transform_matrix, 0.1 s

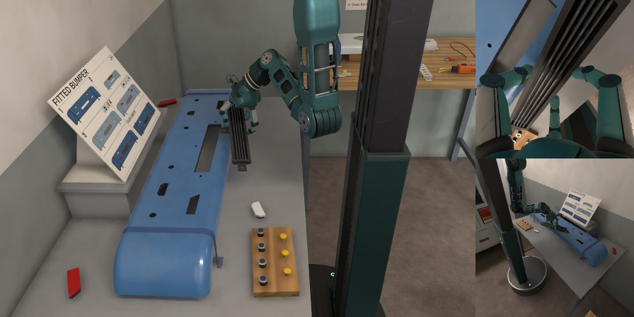R 266 -197 176, 16 -18 -97, -98 -16 -13, 67, tips 0 -48 152, 34 20 151, -34 19 152. Base. Camera 168 988 845, 8 -82 -56, -100 -6 -6
matrix: 0.134 -0.978 0.158 0.266 -0.970 -0.162 -0.179 -0.197 0.201 -0.130 -0.971 0.176; gripper: 0.067; thumb: 0.000 -0.048 0.152; index: 0.034 0.020 0.151; middle: -0.034 0.019 0.152
base: 0.000 0.000 0.000

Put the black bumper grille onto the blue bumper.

matrix: 0.097 -0.988 0.117 0.302 -0.989 -0.109 -0.097 -0.190 0.109 -0.107 -0.988 0.187; gripper: 0.052; thumb: 0.000 -0.031 0.149; index: 0.031 0.008 0.150; middle: -0.032 0.009 0.151
base: 0.000 0.000 -0.001
